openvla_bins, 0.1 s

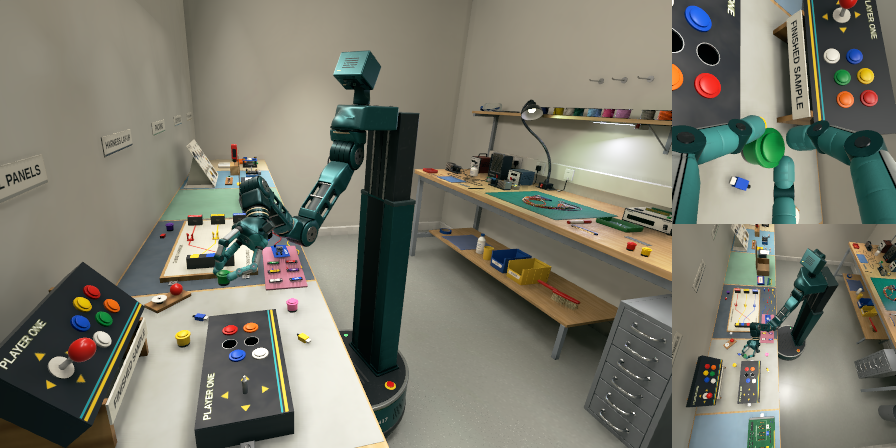R -270 107 830, -47 71 -53, -85 -52 7, 25, tips 0 -27 152, 10 6 147, -21 12 151. Base. Camera 553, 4 -94 -33

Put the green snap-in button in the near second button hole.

140 137 116 128 120 125 17 128 128 128 128 128 128 128 128 128 128 128 128
